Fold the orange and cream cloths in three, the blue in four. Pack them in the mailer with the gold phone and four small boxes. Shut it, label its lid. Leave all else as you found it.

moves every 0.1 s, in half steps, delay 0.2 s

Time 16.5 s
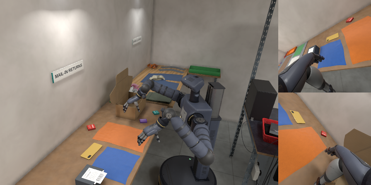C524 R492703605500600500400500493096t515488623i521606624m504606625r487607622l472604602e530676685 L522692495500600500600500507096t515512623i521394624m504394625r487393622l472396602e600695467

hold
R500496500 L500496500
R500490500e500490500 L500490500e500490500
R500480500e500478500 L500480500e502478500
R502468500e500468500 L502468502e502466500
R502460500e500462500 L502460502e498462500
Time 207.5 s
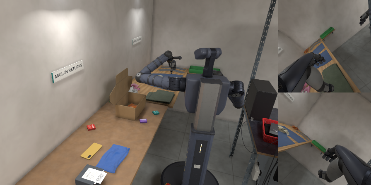C524 R680665712509582556513443581039t515520624i521574626m504574626r487575622l472576609e724697641 L586647708511599512457515411080t515501624i522406625m504406625r487405622l472404606e509650660

L534468511506534492500
L534468511504534492500
L536466511504534492500
R502500500 L536466511506534492500
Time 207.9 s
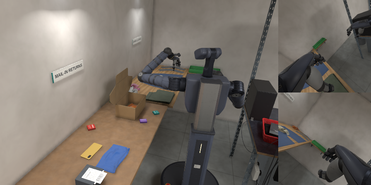C524 R680665712509582556513443581039t515520624i521574626m504574626r487575622l472576609e724697641 L595638711520597511433521429080t515501624i522406625m504406625r487405622l472404606e515651667

L536466511506536494500
L536466511506536494500
L534468511504534492500
L534468511504534492500
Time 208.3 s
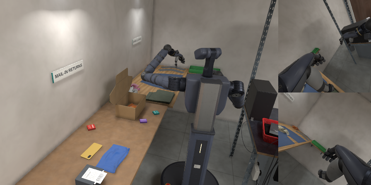C524 R680665712509582556513443581039t515520624i521574626m504574626r487575622l472576609e724697641 L604631713527596508418528450080t515501624i522406625m504406625r487405622l472404606e524650675

L534468511506534494500
L536466511506534494500
R500500500 L536466509506534492500
L536466511504534492500
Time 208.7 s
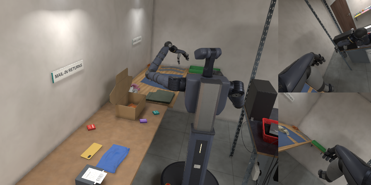C524 R680665712509582556513443581039t515520624i521574626m504574626r487575622l472576609e724697641 L611624716534594504410533473080t515501624i522406625m504406625r487405622l472404606e535648682

L534466513504534494500
L536468513506534494500
L536468511506534492500
L534468509504532492500
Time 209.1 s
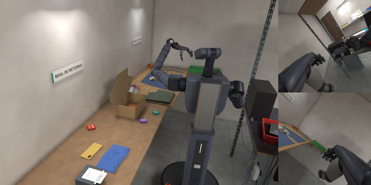C524 R680665712509582556513443581039t515520624i521574626m504574626r487575622l472576609e724697641 L619616718539592497408539499080t515501624i522406625m504406625r487405622l472404606e547643688

L520480506504520496500
L506494502
L498500500500500500500
hold
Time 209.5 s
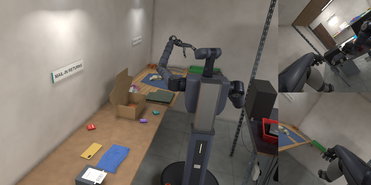C524 R680666712509582556513443581039t515520624i521574626m504574626r487575622l472576609e724697641 L625611719542591492411542517080t515501624i522406625m504406625r487405622l472404606e556638690

hold
B505500499
B513500499
B522500500
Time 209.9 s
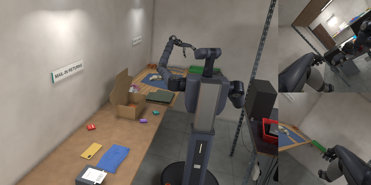C524 R680665712509582556513443581039t515520624i521574626m504574626r487575622l472576609e724697642 L625611720542591492411542517080t515501624i522406625m504406625r487405622l472404606e556638691

B531500500
B540500500
R500502504 B547500500
B554500500
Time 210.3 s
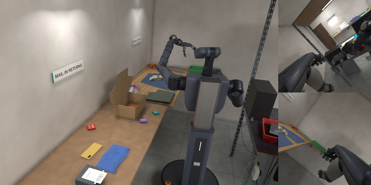C524 R681665720509582557513443581039t515520624i521574626m504574626r487575622l472576609e726697649 L626611727542591492411542517080t515501624i522406625m504406625r487405622l472404606e557638699

B559500500
B564500501
B567500501
B569500500
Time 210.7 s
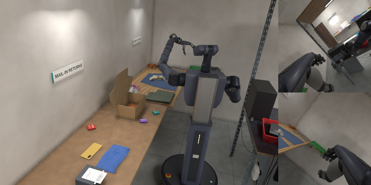C524 R686665746509582556513443581039t515520624i521574626m504574626r487575622l472576609e730697679 L631611754542591492411542517080t515501624i522406625m504406625r487405622l472404606e562638728

B570500500
B569500500
B567500500
B564500500
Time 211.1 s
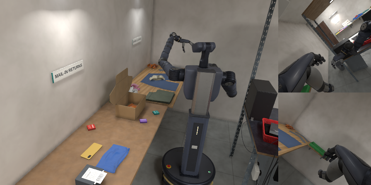C524 R690665776509582556513443581039t515520624i521574626m504574626r487575622l472576609e735697709 L635611784542591492411542517080t515501624i522406625m504406625r487405622l472404606e566638758

B560500500
B555500500
B549500500
B541500500
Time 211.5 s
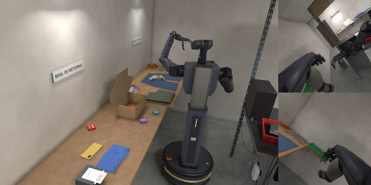C524 R694666803509582556513443581039t515520624i521574626m504574626r487575622l472576609e739697735 L639611811542591492411542517080t515501624i522406625m504406625r487405622l472404606e571638784

B533500500
B524500500
B515500500
hold
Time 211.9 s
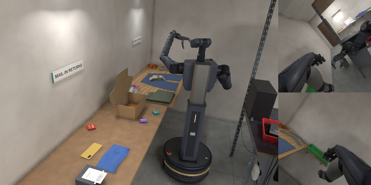C524 R697666820509582556513443581039t515520624i521574626m504574626r487575622l472576609e741697750 L642611828542591492411542517080t515501624i522406625m504406625r487405622l472404606e573638799

hold
hold
L488512502498484502500i499499500m500499500 B501500500
L478530514496470506500t500501500l500499500
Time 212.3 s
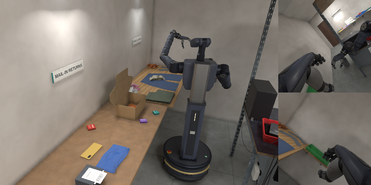C524 R697665822509582556513443581039t515520624i521574626m504574626r487575622l472576609e741697751 L642611830542591492411542517080t515501624i522406625m504406625r487405622l472404606e573638800

L470538519496464506500m500499500
L470534513496462506500i500499500m500499500r501499500
L472530509498462506500m500499500
L474532511498464508500t500501500i500499500m500498500r500498500l500499500
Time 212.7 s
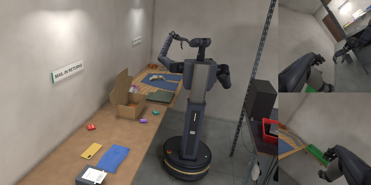C524 R697666823509582556513443581039t515520624i521574626m504574626r487575622l472576609e742697752 L639616833540592497408540500082t515502624i521405625m504405625r487405622l472403606e566643799

L474534515496464508500m500499500
L474534515496464506500i500499500m500499500
L474534515496464506500
L474532513496464506500t500501500i500499500m500499500r500499500l500498499
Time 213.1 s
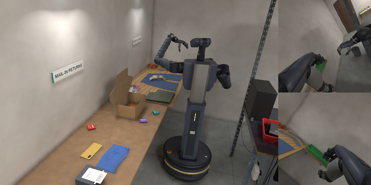C524 R697665822509582556513443581039t515520624i521574626m504574626r487575622l472576609e741697752 L632623835534594506410534473084t515503624i521404625m504404625r487403622l472404606e556647795

L474532513496464506500
L474534513496464508500i500499500m500499500
L474534515496464508500m500499500
L474534515496464506500t500501500i500499500m500499500r500499500l499497499
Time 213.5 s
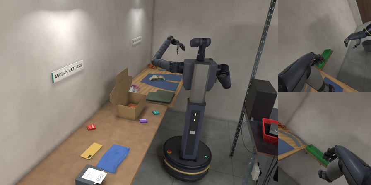C524 R697665822509582556513443581039t515520624i521574626m504574626r487575622l472576609e741697752 L626632839527596512421529446086t515504624i521403625m504403625r487402622l473404606e547650790

L474534515498464506500m500499500
L474534515498464508500i500499500m500499500r500498500
L474532513496462508500m500499500
L474532515496462508500t501501500m500499500
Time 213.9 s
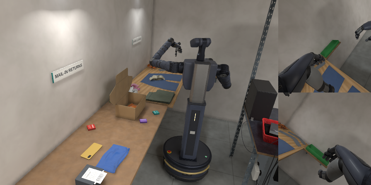C524 R697665822509582556513443581039t515520624i521574626m504574626r487575622l472576609e741697752 L620639842518597516438524426088t514505624i521402625m504402625r487402622l472401605e543651787

L474534515496464506500
L472536517496464506500
L456546523494464504500e486504488
L441558531492466502500
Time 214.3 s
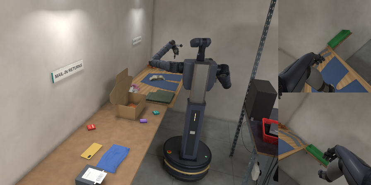C524 R697665822509582556513443581039t515520624i521574626m504574626r487575622l472576609e741697752 L614646845510598516457519412090t515505624i521401625m504401625r487400622l472401605e542651786

L433564535492466500500
L431566535492466500500
L433566535492466500500
L433564535494466500500
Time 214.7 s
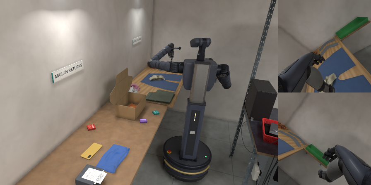C524 R697665822509582556513443581039t515520624i521574626m504574626r487575622l472576609e741697752 L601659852504599512485513402090t515506624i521401625m504401625r487400622l472401605e537655781

L433564535494466500500
L431564533492466500500
L433564533492466500500
L433564535492466500500
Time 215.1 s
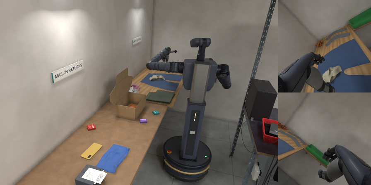C524 R697665822509582556513443581039t515520624i521574626m504574626r487575622l472576609e741697752 L586674860501600507510507401090t515506624i521401625m504401625r487400622l472401605e535659779

L433564537492466502500e504506502
L437560533494468502500e508506506
L460536519496480500500
hold
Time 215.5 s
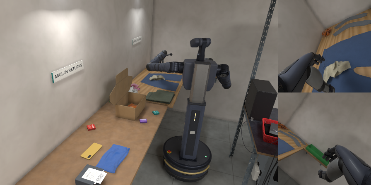C524 R697665822509582556513443581039t515520624i521574626m504574626r487575622l472576609e741697752 L571688867500600501535501406090t515506624i521401625m504401625r487400622l472401605e536661779

L500498500
L502498500502500502500
hold
hold
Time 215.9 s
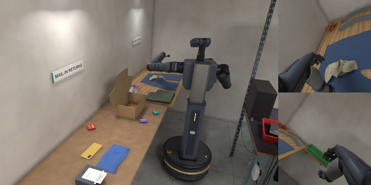C524 R697665822509582556513443581039t515520624i521574626m504574626r487575622l472576609e742697751 L567691869500600499540499409090t515506624i521401625m504401625r487400622l472401605e537662779

hold
hold
L500498498
L498496498
L498498498
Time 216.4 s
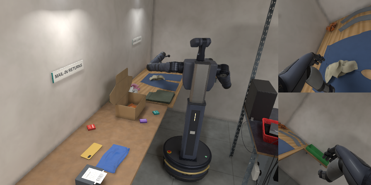C524 R697665822509582556513443581039t515520624i521574626m504574626r487575622l472576609e742697751 L568691869500600500541500409090t515506624i521401625m504401625r487400622l472401605e536662779

hold
hold
hold
L482520498500488500500t500496501i500502500r500502500l500501501
L464540497500476500500t500490502i500505501m500502500r500505500l501503502
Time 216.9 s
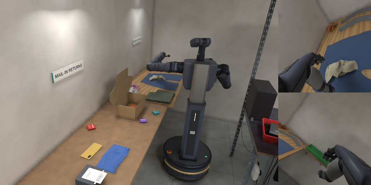C524 R697665822509582556513443581039t515520624i521574626m504574626r487575622l472576609e742697751 L567691869500600500540500409090t515506624i521401625m504401625r487400622l472401605e536662779

L456550495500472500500t500497500i500501500m500501500
L456550497500472500500t500490501i500504501m500503500r500504500l500503501
L458550497500472500500t500502499i500501500m500503500l500501500
L460548497502472500500t500498500i500503500m500505500r500504500l500504502
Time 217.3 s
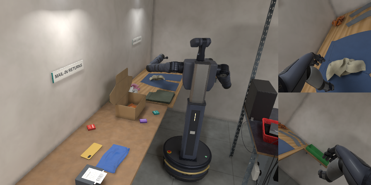C524 R697665822509582556513443581039t515520624i521574626m504574626r487575622l472576609e742697751 L559700868500600500557500418081t515499625i521404626m504402625r487405622l473405607e535665777

L458548495502472502500t500500499m500505500r500504500
L458548495500472502500i500506499m500505500r500504500l500506502
L458548497500472500500t500498500i500503500m500505500r500504500l500503501
L462546497502474500500t499496500i500503500m500505500r500504500l500502501
